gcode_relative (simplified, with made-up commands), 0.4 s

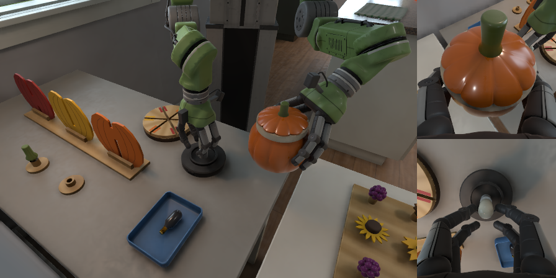R 440 -110 78, 0 0 -100, 63 78 0, 31, tips 19 -24 146, 18 23 146, -18 21 146, -18 -21 146. L 510 90 172, 29 -63 -72, -90 -43 0, 121, tips 19 69 148, 18 -68 147, -18 -67 147, -18 68 147. Base. Camera 923 -36 528, -75 -7 -66, -9 100 0

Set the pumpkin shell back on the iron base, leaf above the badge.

T1 G91 G1 X2.6 Y14.0 Z0.9 A0.0 B0.2 C47.3 S31.6
T2 G91 G1 X0.0 Y0.0 Z0.0 A0.0 B0.0 C0.0 S106.3
